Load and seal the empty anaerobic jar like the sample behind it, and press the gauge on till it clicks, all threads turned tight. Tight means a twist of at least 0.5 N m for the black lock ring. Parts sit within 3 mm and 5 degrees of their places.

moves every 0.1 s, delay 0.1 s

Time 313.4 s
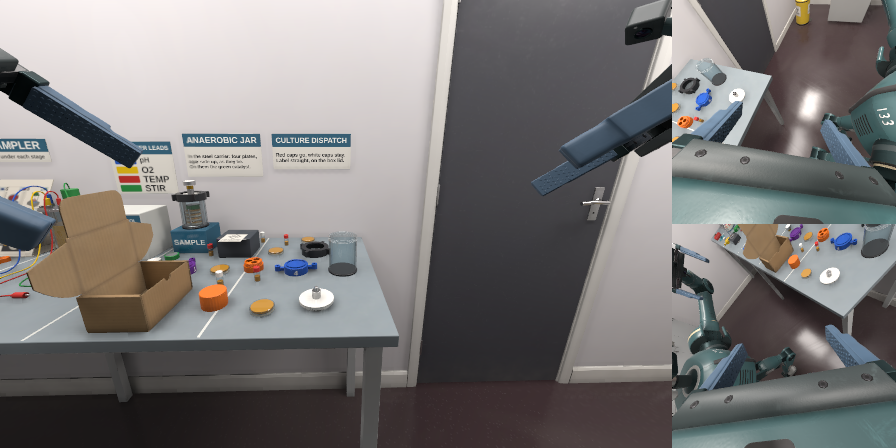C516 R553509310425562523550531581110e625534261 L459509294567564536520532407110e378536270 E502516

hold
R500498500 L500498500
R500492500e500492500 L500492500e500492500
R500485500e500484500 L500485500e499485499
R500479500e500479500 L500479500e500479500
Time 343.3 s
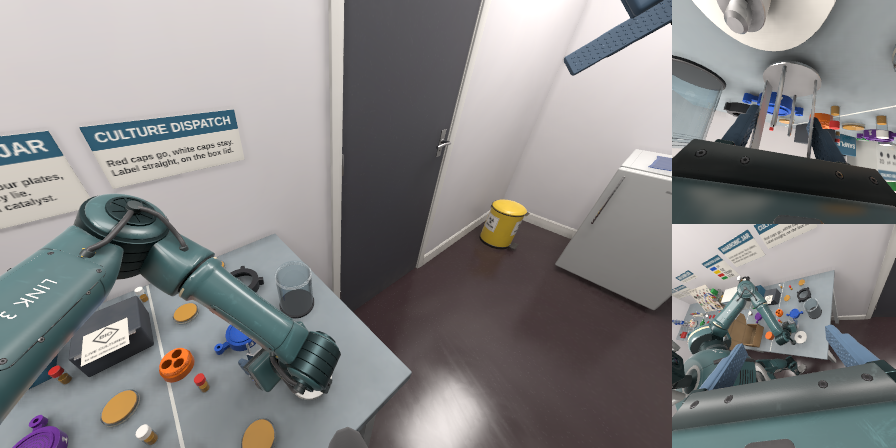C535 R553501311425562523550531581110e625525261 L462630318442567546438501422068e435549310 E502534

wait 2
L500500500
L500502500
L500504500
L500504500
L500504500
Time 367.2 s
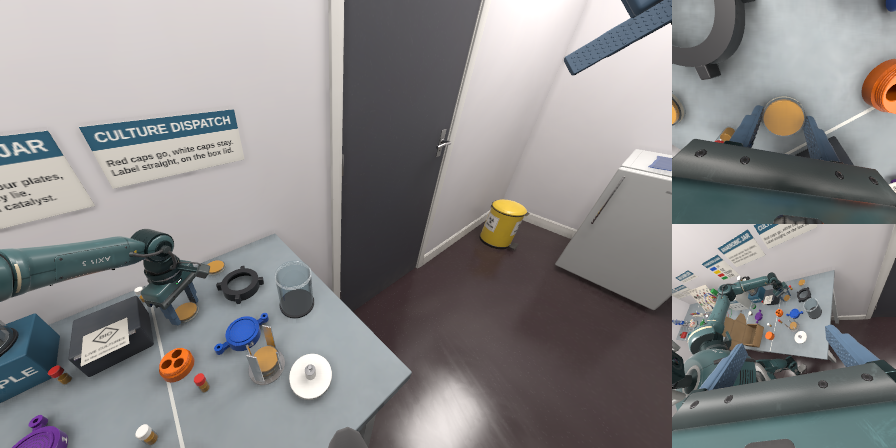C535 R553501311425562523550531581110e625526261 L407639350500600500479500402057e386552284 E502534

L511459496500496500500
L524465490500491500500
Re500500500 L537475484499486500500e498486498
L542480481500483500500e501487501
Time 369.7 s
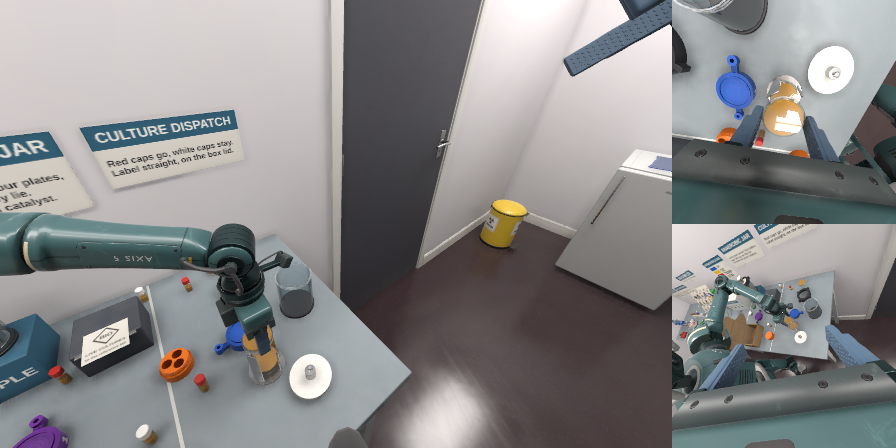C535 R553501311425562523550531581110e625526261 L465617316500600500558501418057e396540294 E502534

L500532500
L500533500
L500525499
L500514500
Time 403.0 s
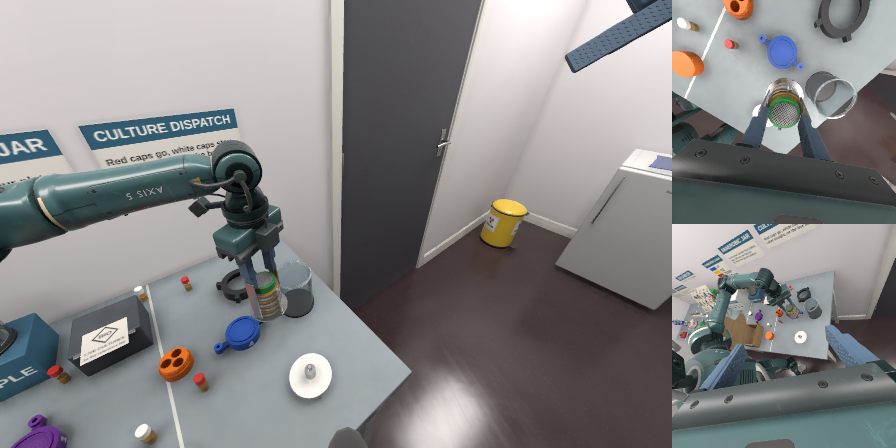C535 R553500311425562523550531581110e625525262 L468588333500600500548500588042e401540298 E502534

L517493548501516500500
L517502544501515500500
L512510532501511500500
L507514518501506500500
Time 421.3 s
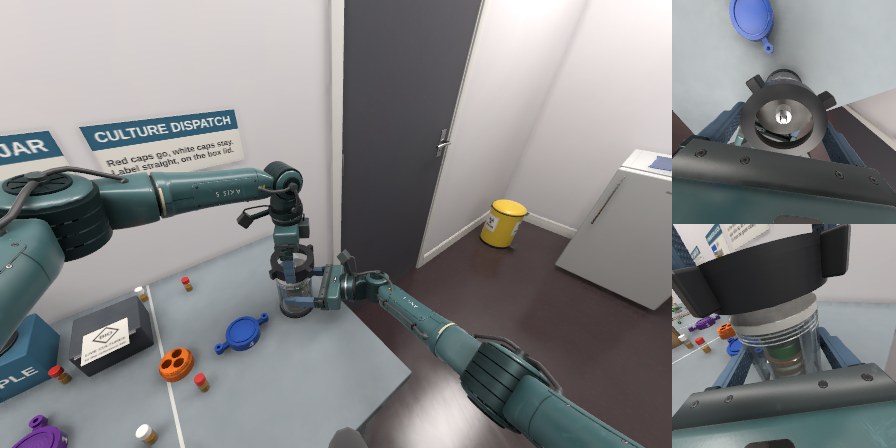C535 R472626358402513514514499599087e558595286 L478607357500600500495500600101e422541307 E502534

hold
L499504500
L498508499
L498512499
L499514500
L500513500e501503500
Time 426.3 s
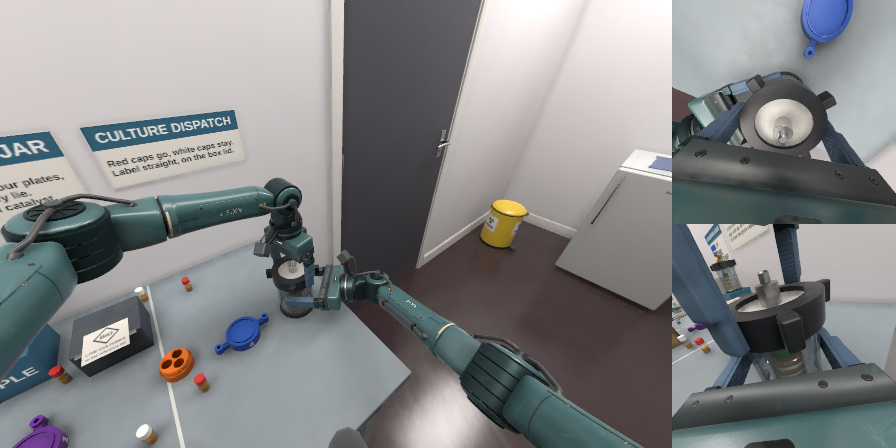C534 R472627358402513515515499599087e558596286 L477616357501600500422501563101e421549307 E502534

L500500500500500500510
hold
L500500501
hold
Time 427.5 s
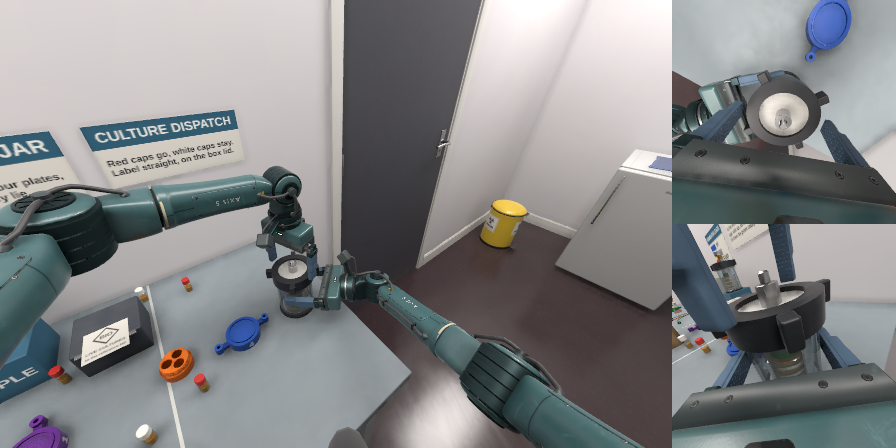C535 R472627358402513514515500599087e558595286 L477609357500600500412500548110e421546307 E502534

L500501500500451500500
L500501500501449500500
L500500501501448500500
L500500500500448500500
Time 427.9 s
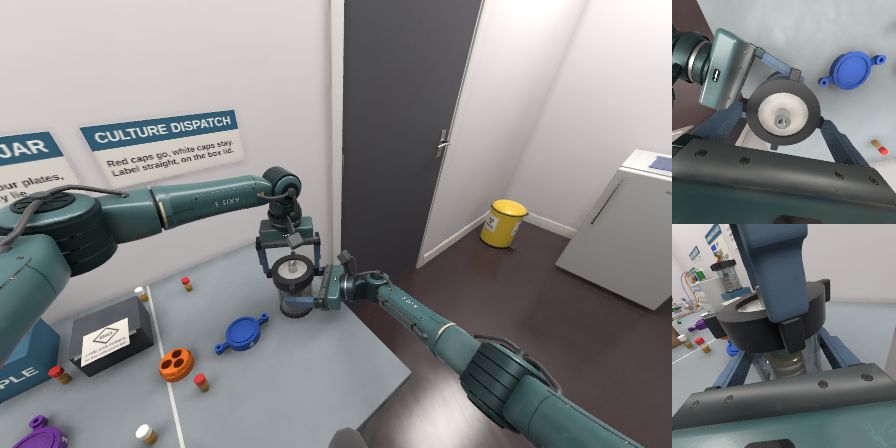C535 R472627358402513514515500599087e558595286 L477610357500600500403500477110e421547307 E502534

L501500500500449500500
L501500500500449500500
L500500500500448500500e501496501
L500500500500448500500
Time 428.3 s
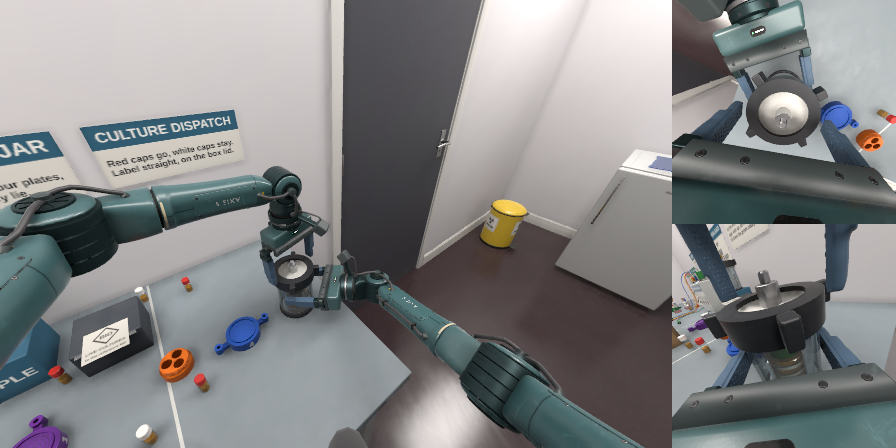C535 R472627358402513514515500599087e558595286 L477610357500600500446500416110e421547307 E502534

L500500500500449500500
L500500500500448500500
L500500500500448500500
L500500500500449501500
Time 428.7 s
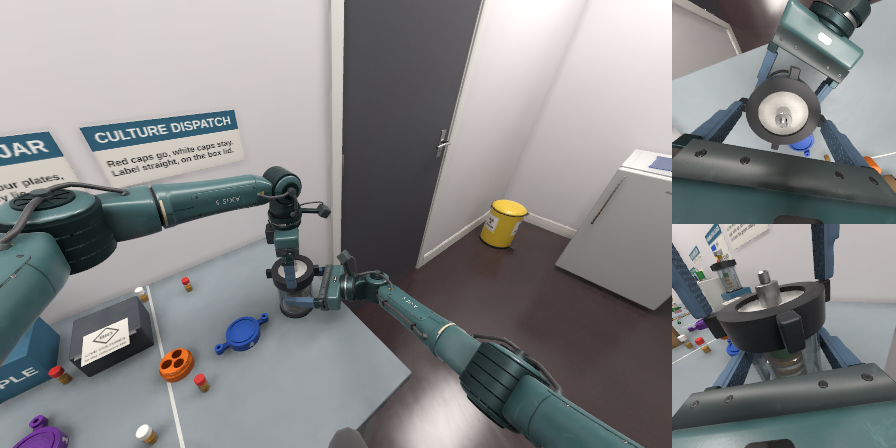C535 R472627358402513514515500599087e558595286 L477610357500600500520500402110e421546307 E502534

L500500500500448501500
L500500500501448500500
L500500500501449500500
L500500500500448500500
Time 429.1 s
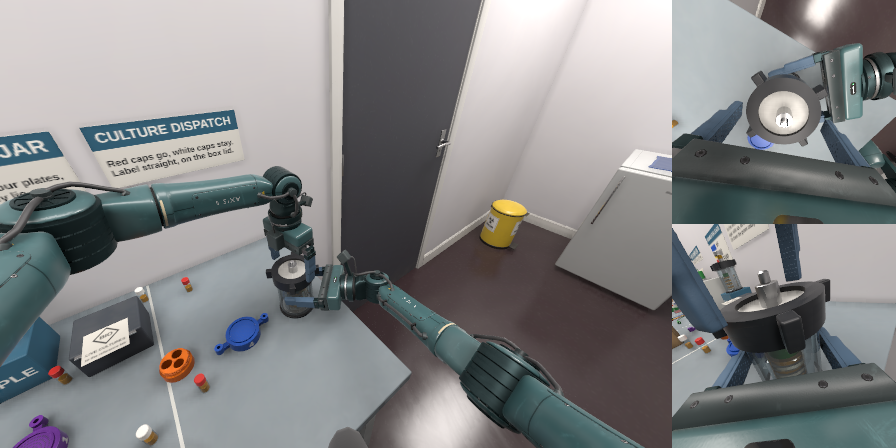C535 R472627358402513514515500599087e558595286 L477610357500600500583500444110e421546307 E502534

L500500500500448500500
L500500500500449500500e501495499
L500500500500448500500
L500500500500448500500
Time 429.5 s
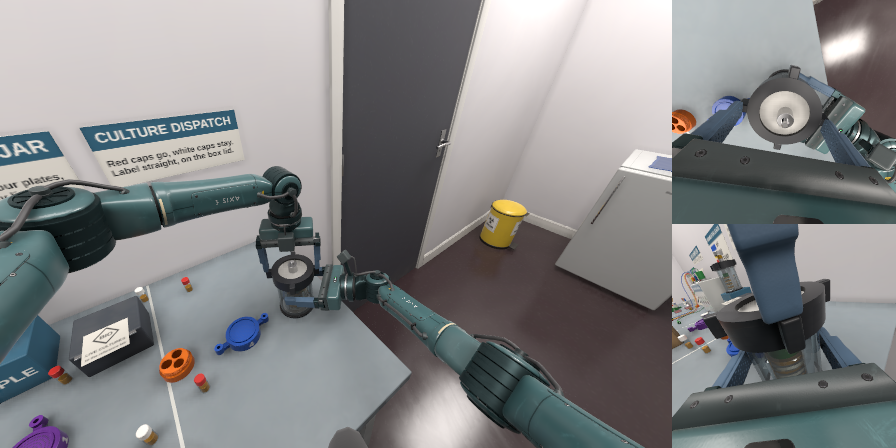C535 R472627358402513514515500599087e558595286 L477609357500600500599500517110e421545307 E502534

L500500500500452500500
L500500500500460500500
L500504500500472500500
L500514500500487500500
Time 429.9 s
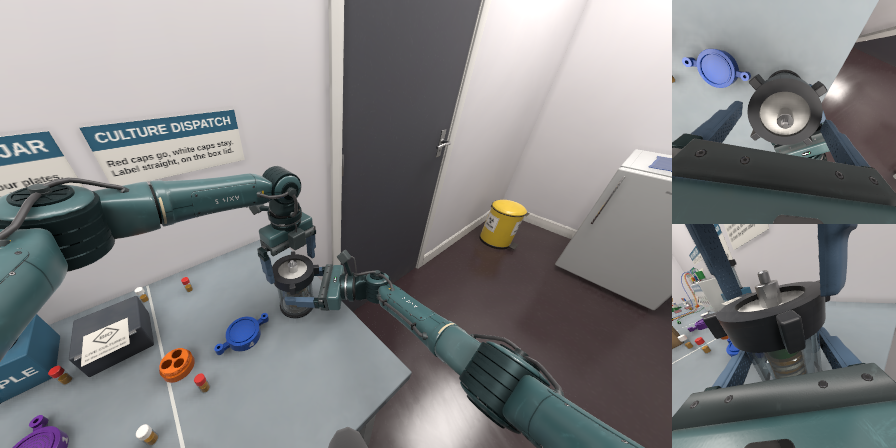C535 R472627358402513514515500599087e558595286 L477610357500600500568500574110e421544307 E502534

L500519500500497501500
L500516500
L500509500
hold
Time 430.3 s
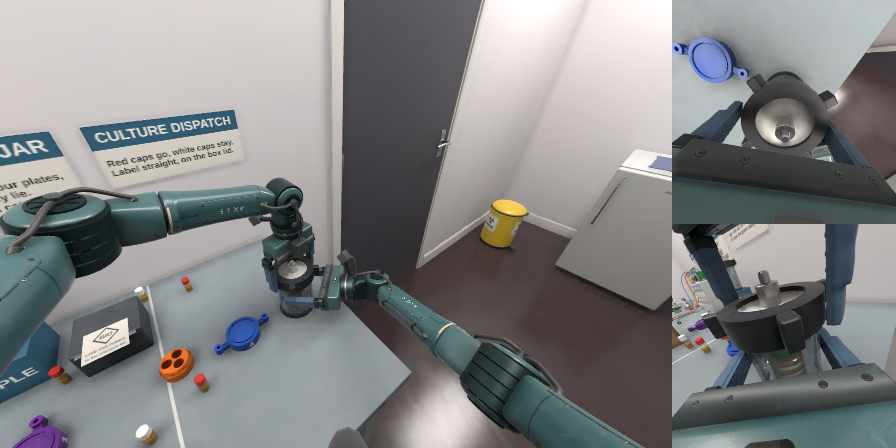C535 R472627358402513514515500599087e558595286 L477616357500600500563500578110e422547307 E502534

hold
hold
L500500500500500500484
hold
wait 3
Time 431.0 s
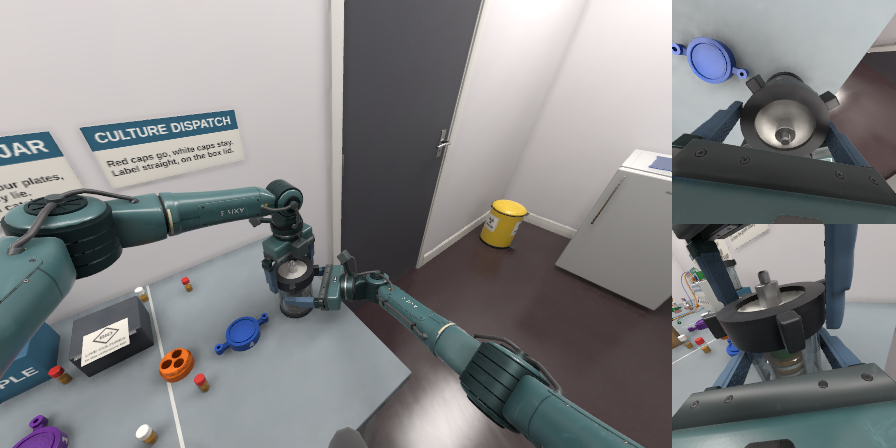C535 R472627358402513514515500599087e558595286 L477617357500600500563500578107e422548307 E502534

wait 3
L499500500500500500492
hold
hold
L499501499500506500500
L499502499500519500500
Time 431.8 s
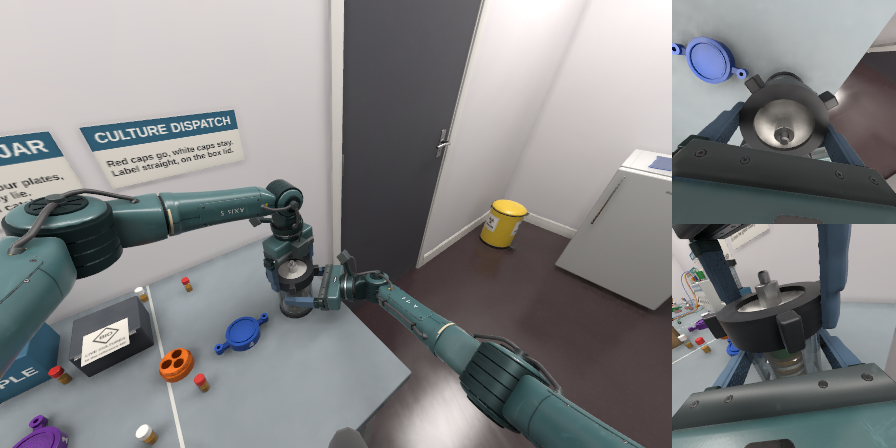C535 R472627358402513514514499599087e558595286 L477617357500600500565500576101e422548307 E502534

L499504500500532500500
L499505500500541500500
L499505499499546500500
L499505499499548500500
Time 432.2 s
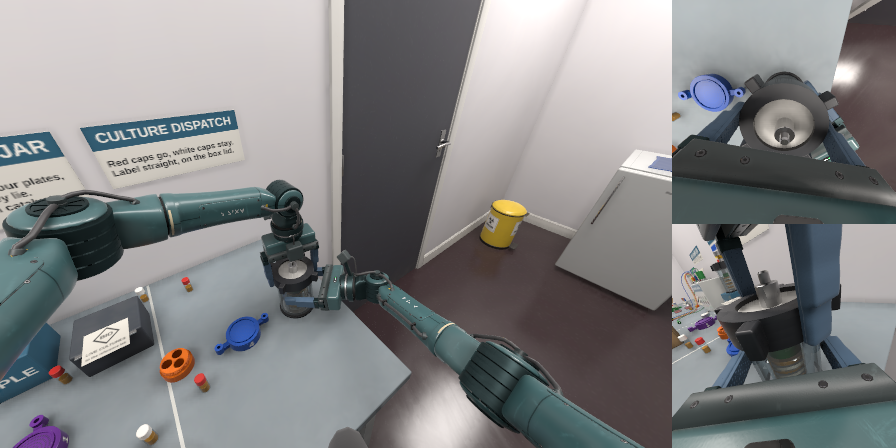C534 R472627358402513514514500599087e558595286 L477617357500600500593500538101e422548307 E502534

L499505499499548500500
L499505499499548500500
L499505499499548500500
L499504499499548500500
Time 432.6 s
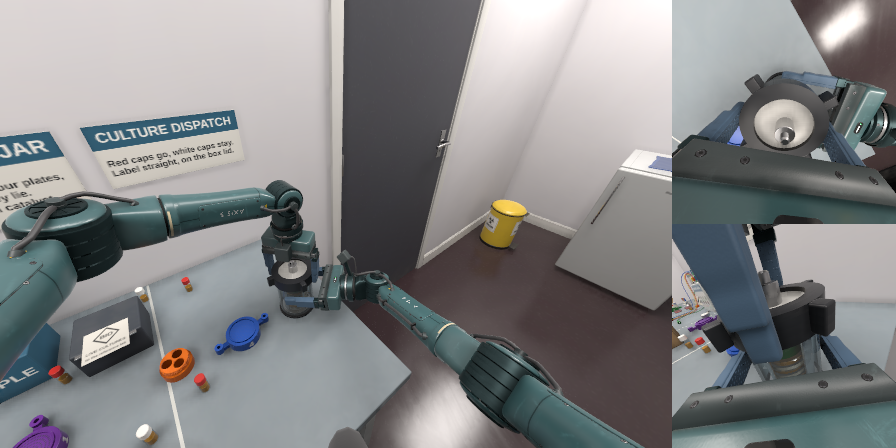C534 R472627358402513514515500599087e558595286 L477617357500600501595500468101e422549307 E502534

L499504499499548500500
L499504499499548500500
L499505499499548501500
L500504499499548501500
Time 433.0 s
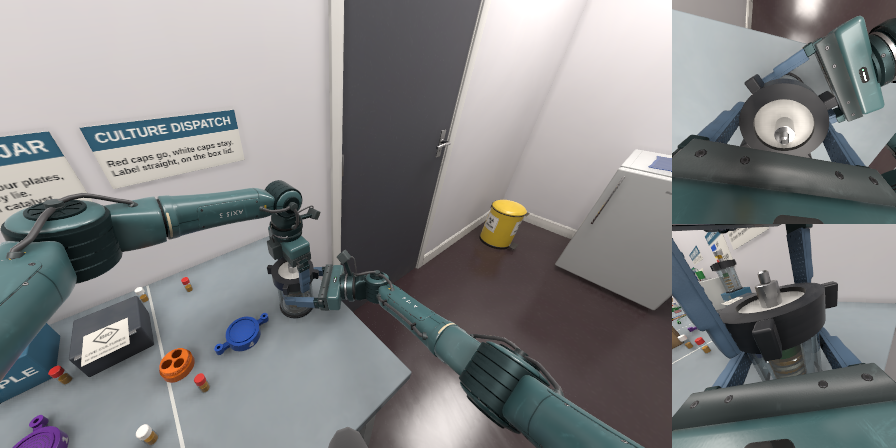C535 R472627358402513514515500599087e558595286 L477617357501600501552501414101e421549307 E502534

L499504499499548501500
L499505499499548501500
L499505499499549501500
L499505499499548501500
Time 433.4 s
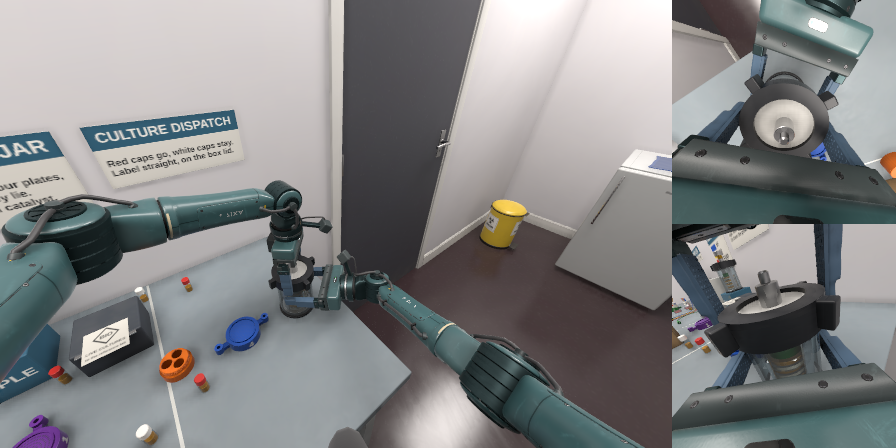C534 R472627358402513515515500599087e558595286 L477617357501600501483501401101e421550307 E502534

L499504499499548501500
L499504499499548501500
L499505499499547501500
L499505499499543501500
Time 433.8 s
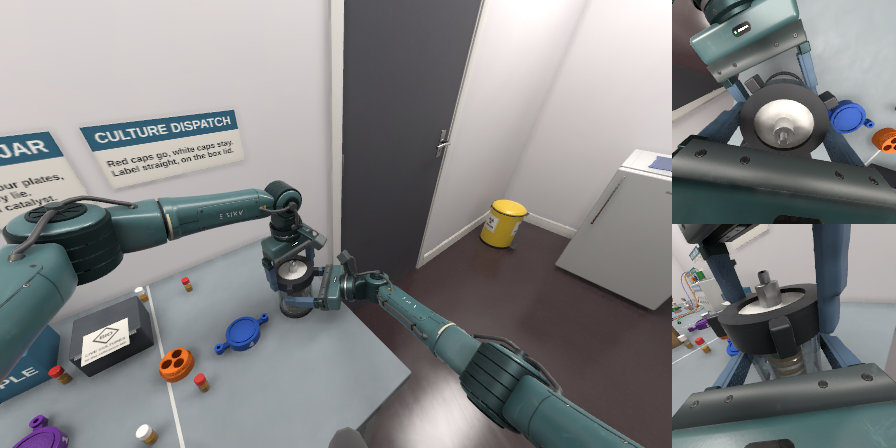C535 R472627358402513515515500599087e558595286 L477617357501600501424501435101e421550307 E502534

L499505499499536501500
L499505499500528501500
L499505499500522501500
L499505499500516501500
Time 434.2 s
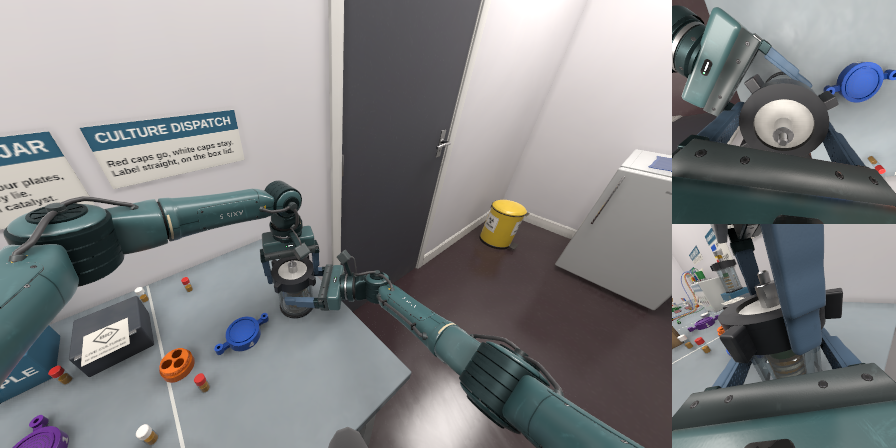C535 R472627358402513515515499599087e558595286 L477617357501600500402501478101e421550307 E502534

L499505499500512501500
L499505499500511501500
L499504499500510501500
L499505499500510501500
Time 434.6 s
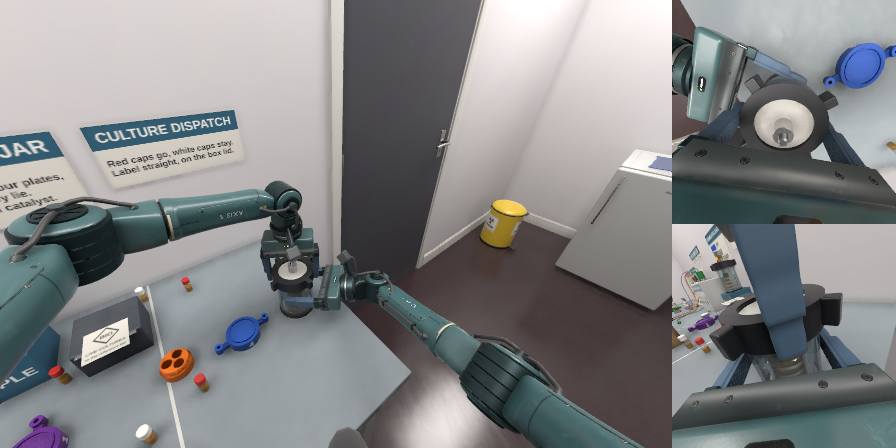C534 R472627358402513515515499599087e558595286 L477617357501600500400501496101e421550307 E502534

L499505499500510501500
L499505499500510501500
L499504499500510501500
L499505499500511501500
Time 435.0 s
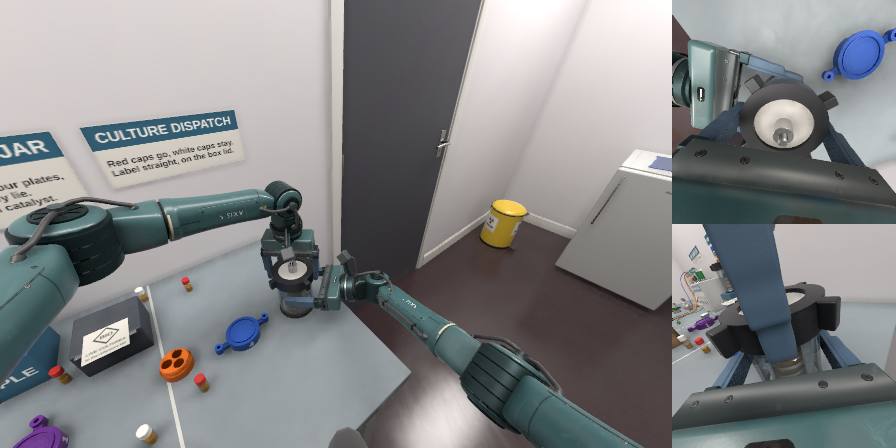C534 R472627358402513515515500599087e558596286 L477617358501600500400501508101e421551307 E502534

R500500500500499500500 L500500500500498500500
hold
hold
hold
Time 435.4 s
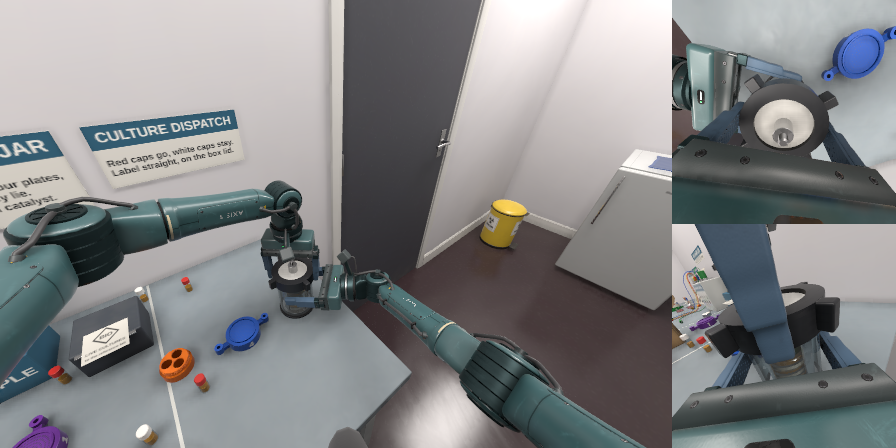C535 R472627357402513513513500599087e558595286 L477617357501600500400501509101e421550307 E502534

hold
R500500501500502500521 L500500501500499500510
hold
hold
hold
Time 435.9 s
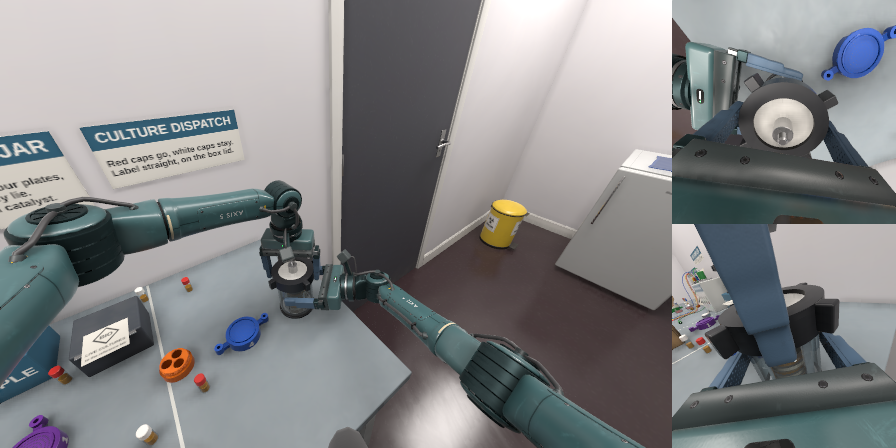C535 R472626358402513514514500599097e558595286 L477617357501600500400501508110e421550307 E502534

L500501500500499500500
hold
R505501500 L500495500
R517501498 L500482500
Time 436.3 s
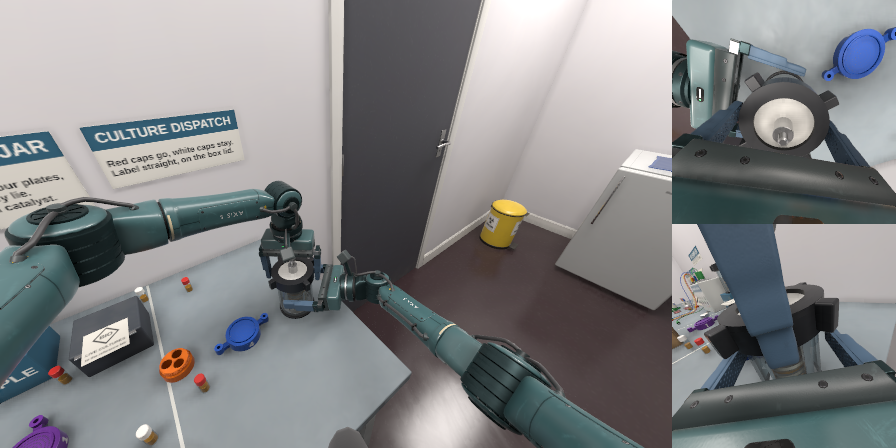C535 R472627358402513515515500599108e558596286 L477617358501600500400501507110e421551307 E502534

R532500495 L498469498500499499500
R545498492499501498500 L491461494501496498500
R548496491498503495500 L482462489502491497500
R542493489496506491500 L473472484503487495500
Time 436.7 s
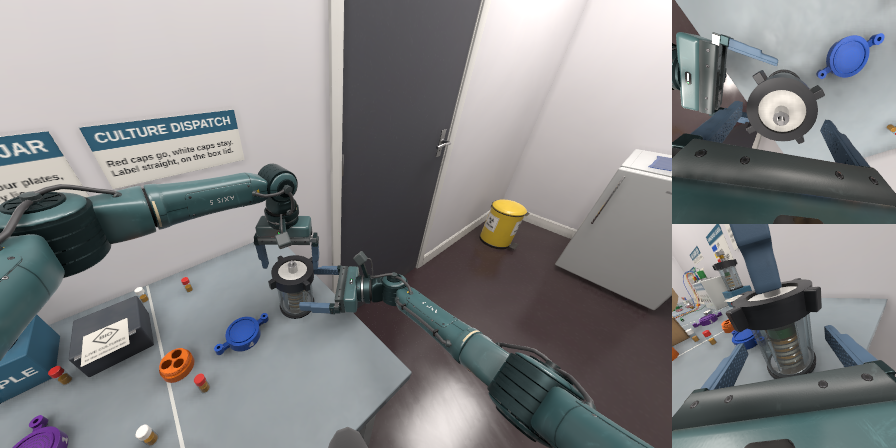C535 R485626356402514516516500599108e570598282 L476606356503600501400502505110e417545306 E502534

R533490488494509488500 L467482480503484493500
R528488488492511486500 L463486478503483492500
R524487488492510486500 L464487479504484493500
R524487489493510486500 L464486480504483493500
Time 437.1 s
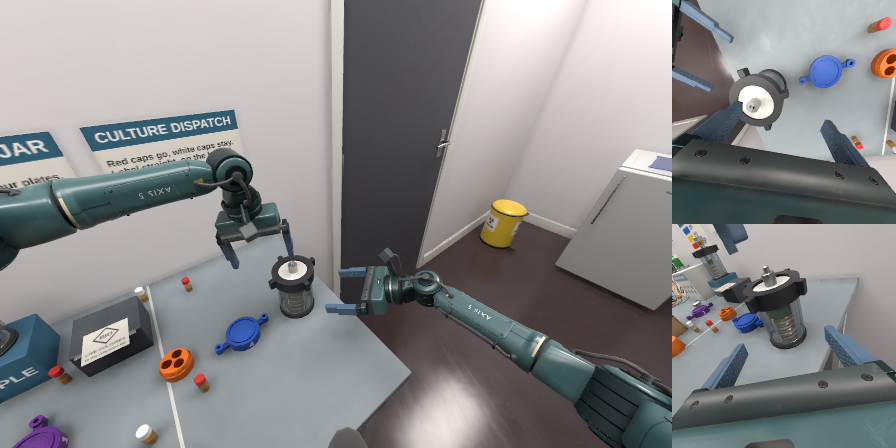C535 R501623351409532526529504596108e595592277 L462596349511599508402512483110e398542295 E502534

R525488489493511486500 L464485480503483493500
R525488489492511486500 L463484480503483493500
R526488488492511486500 L462483481503483493500
R526488488492511486500 L461482482503483493500
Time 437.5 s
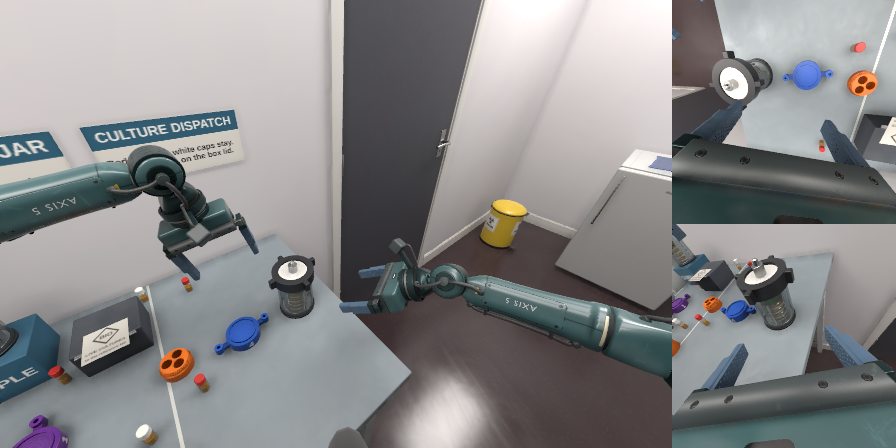C535 R511617346422552535545506589108e610571278 L446589340519597517412524460110e381542278 E502534

R527488488492511485500 L461481482503483494500
R527487489493512485500 L462480482502483494500
R526487489493511486500 L461479482502483493500
R523489490494510488500 L460479483502483493500
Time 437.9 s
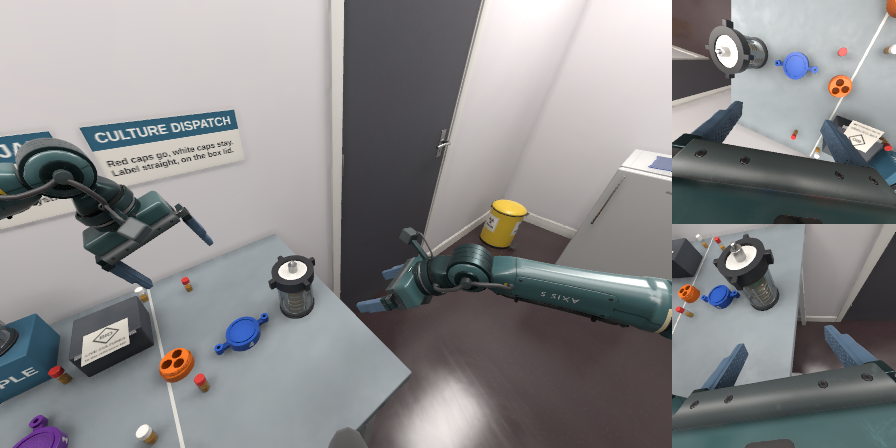C535 R524611340445573540562503579108e617556276 L427580332523593528430536438110e369543254 E502534

R517491492495507491500 L460479484502483494500
R511494494496504494500 L460479484501483494500
R506497497498503496500 L459478484501483493500
R502499499 L458479484501483493500
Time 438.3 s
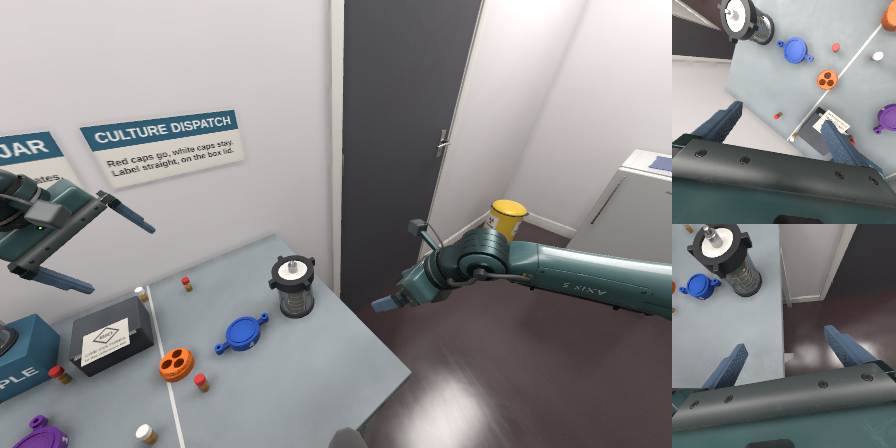C535 R531607337457581540569500573108e618553275 L411572326524590536449543425110e366544241 E502534

L458480484501483493500e500507471
Re500498500 L459481484500483493500e501509477
L458482483500482493500
R500500500 L458486482500483493500
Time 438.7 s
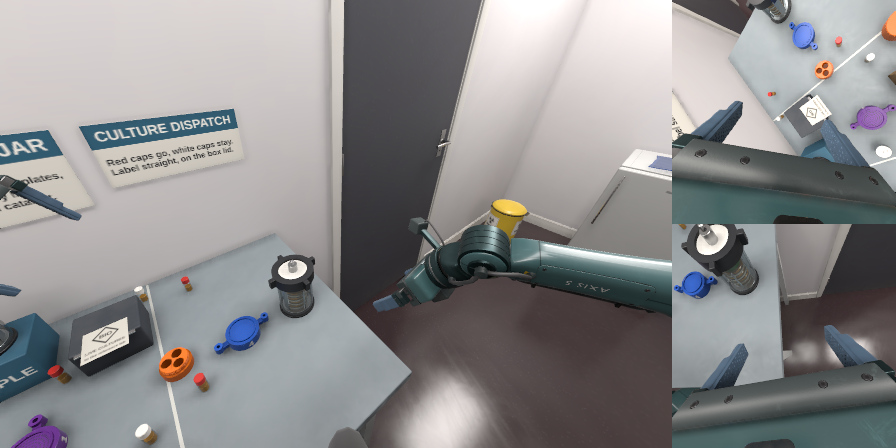C535 R531607337459582540570500572108e618552276 L391561318524587544479549415110e366547225 E502534

L458491481499483493500
L459495479499483492500
L462501478499483492500
L464509476499483492500e506509477
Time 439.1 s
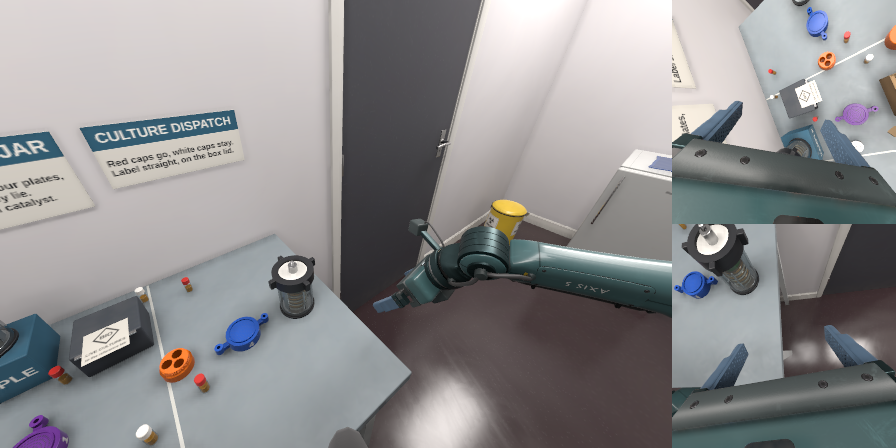C535 R531607337459582540569500572108e618553276 L375558311522585548503549413110e367549219 E502534

L468518476499484492500e508511474
L475524476499484492500e509509474
L479529476498483491500e511510472
L485533478499484491500e512511474
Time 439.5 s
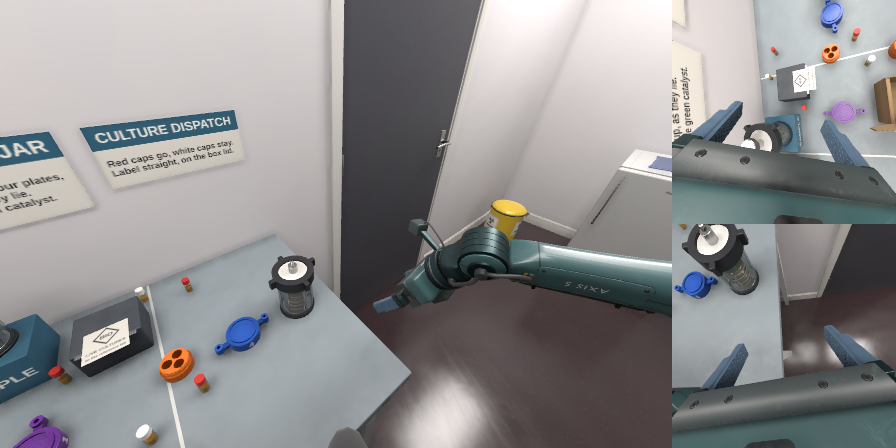C535 R531607337459582540569500572108e618553276 L360566300520583552534544417110e372554205 E502534

L489536479499484491500
L492537480499484491500
L493537480499484491500
L494537481499484491500e515510479
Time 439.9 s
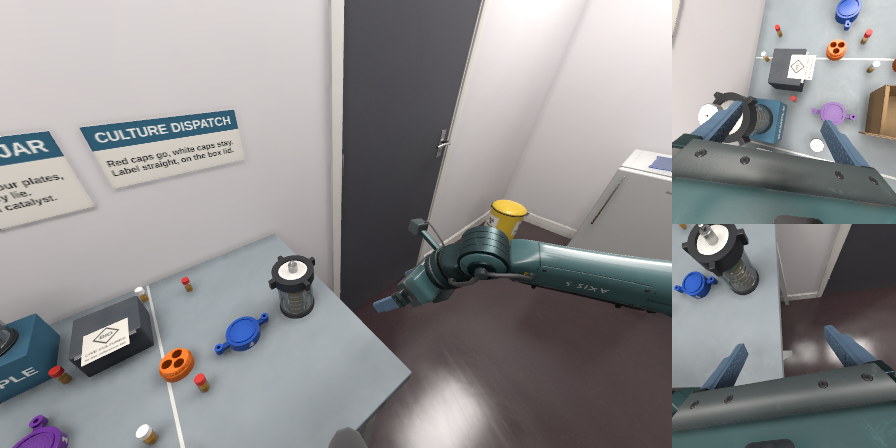C535 R531607337459582540569500572108e618553276 L355582291519581556559536428110e378558193 E502534

L496537481498485490500e514512483
L498538482498484490500e514511484
L499538482498484490500e514510485
L500538483498485491500e514509486
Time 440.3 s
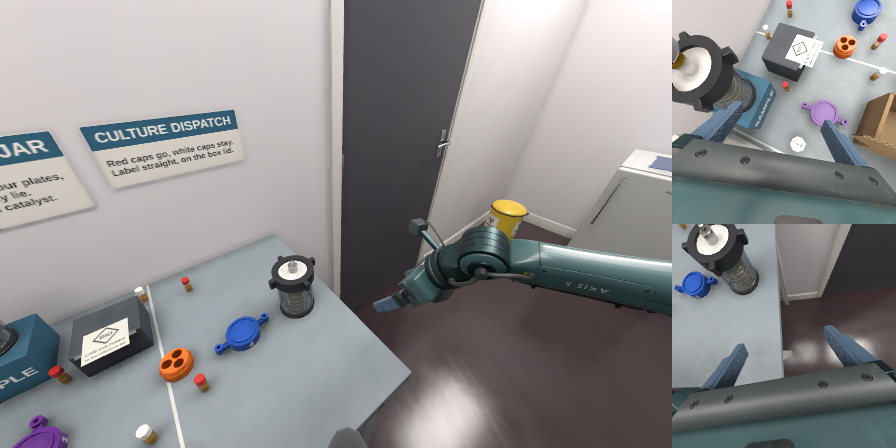C535 R531607337459582540569500572108e618553276 L353596284517580558577526442110e383562188 E502534

L500538483498484491500e514508487
L500538483498484490500e511503489
L499537483498485490500e507493490
L499533485498486492500e502486493
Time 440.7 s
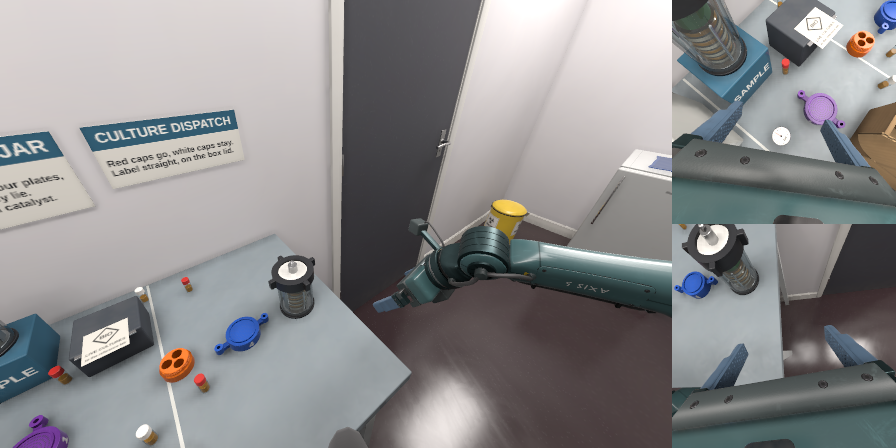C535 R531607337459582540569500572108e618553276 L353613277515579559591512461110e388565182 E502534

L499526487499489494500e500484495
L500518491499492496500e499489498
L500510495499496497500e498493500
L500504498500498499500
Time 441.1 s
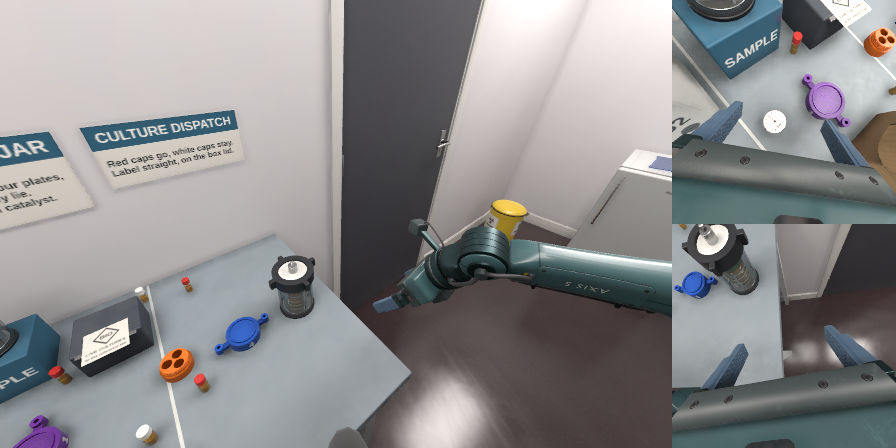C535 R531607337459582540569500572108e618553276 L352625271513579560597501477110e389560180 E502534

hold
hold
hold
hold
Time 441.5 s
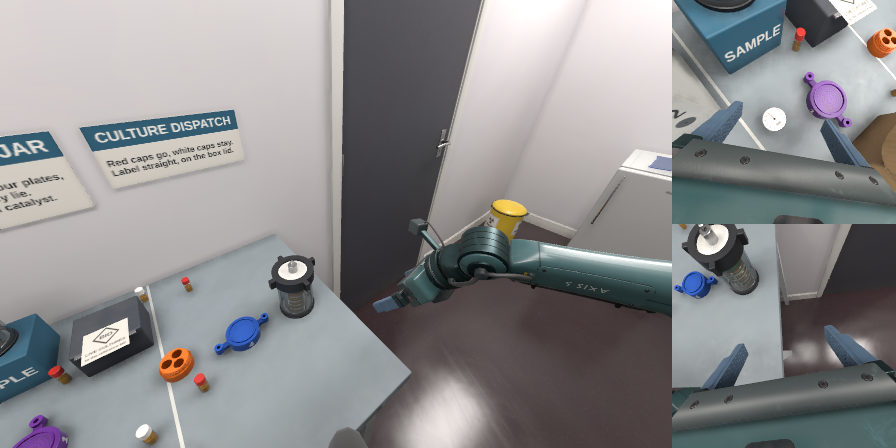C535 R531607337459582540569500572108e618553276 L353626271513579560598500479110e388559180 E502534

L496507505500501500460e492498508
L492515508500502499460e486498515
L494523506499502499460
L497525503500501500463
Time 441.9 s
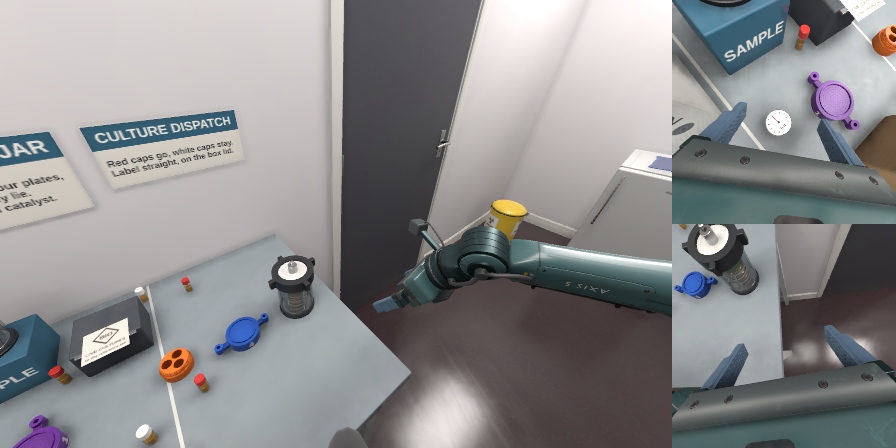C535 R531607337459582540569500572108e618553276 L350630273515579560597499477095e386558183 E502534

L499521501
L500514500
L501507500
hold
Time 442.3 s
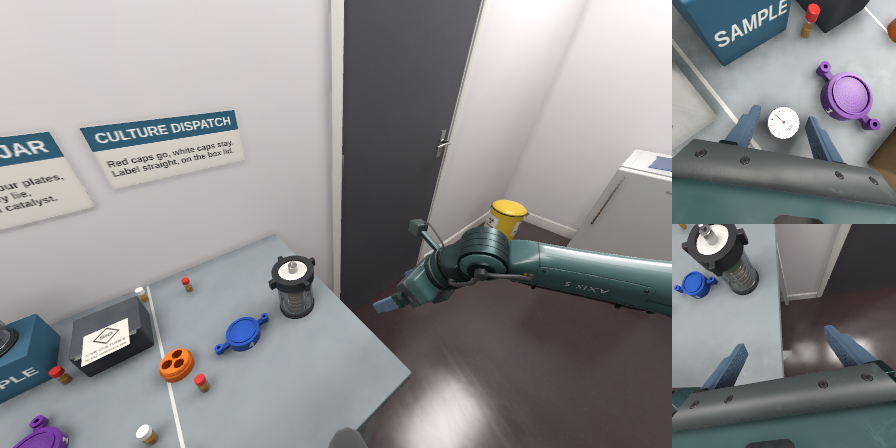C535 R531607337459582540570500572108e618553276 L350638273515579560597500477062e384563186 E502534

hold
hold
L500500500499500500468
hold
L500500500
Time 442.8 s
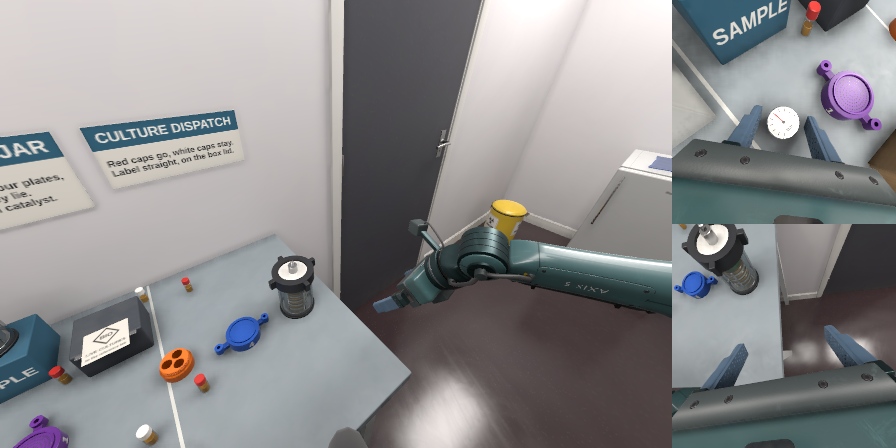C535 R531607337459582540569500572108e618553276 L350639273515579559597500477055e384562186 E502534

hold
hold
hold
L499493500
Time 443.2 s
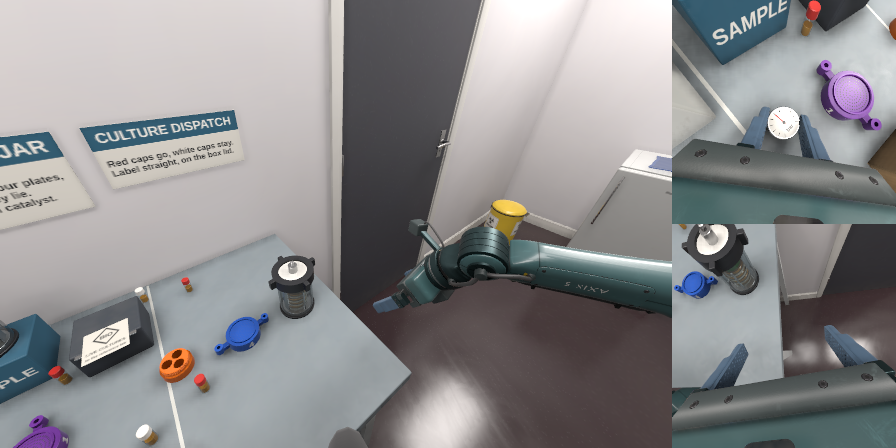C535 R531607337459582540569500572108e618553276 L350639273515579559597500477040e384562186 E502534

L499480500
L500467503
L502457509e500482495
L504455519501500500500
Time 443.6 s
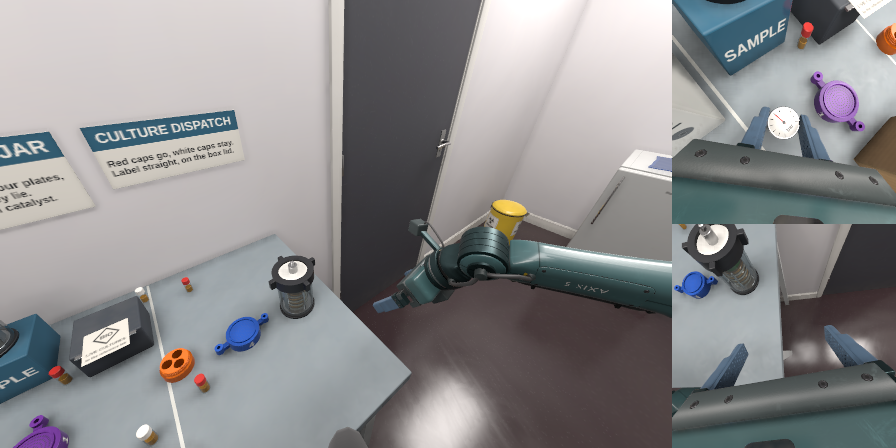C535 R531607337459582540569500572108e618553276 L350628274515579559597499477040e384558185 E502534

L506460530
L511466538
L517471540
L524474539e488488517
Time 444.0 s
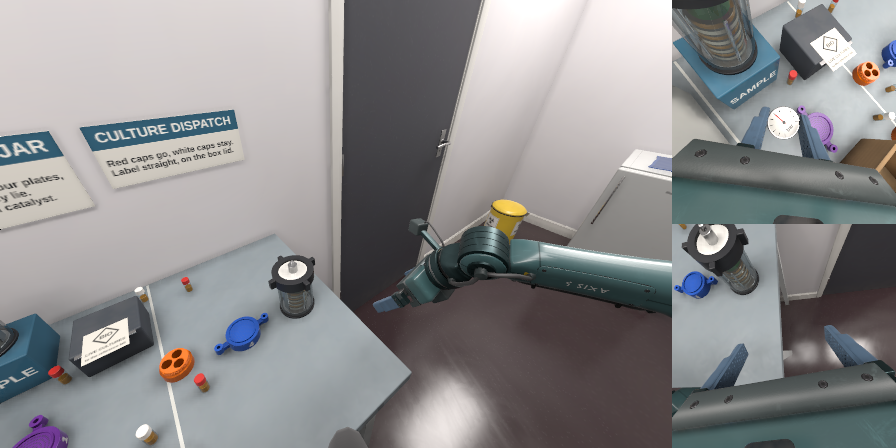C535 R531607337459582540569500572108e618553276 L355612287515579559597499477040e380549188 E502534

L530477536e490492515
L536482533
L541487530
L545491526500501500500
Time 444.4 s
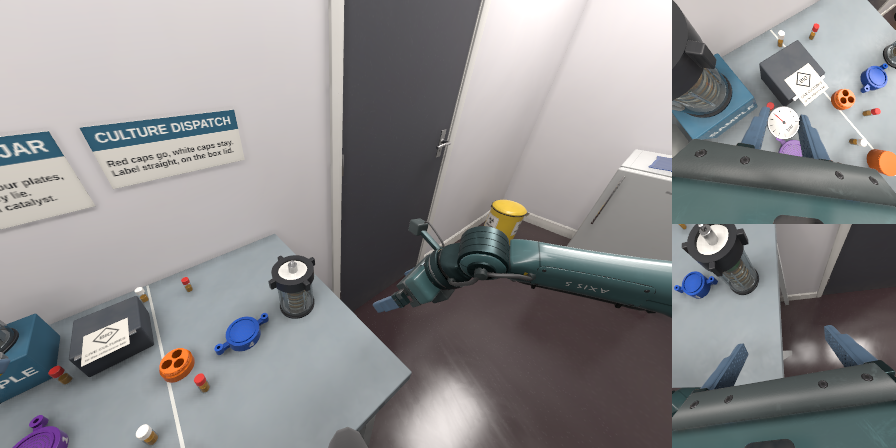C535 R531607337459582540570500572108e618553276 L369603302515579559597499477040e375544195 E502534

L548493524e491495518
L548495523e490498521
L548497522e490501527
L549498521500500500500
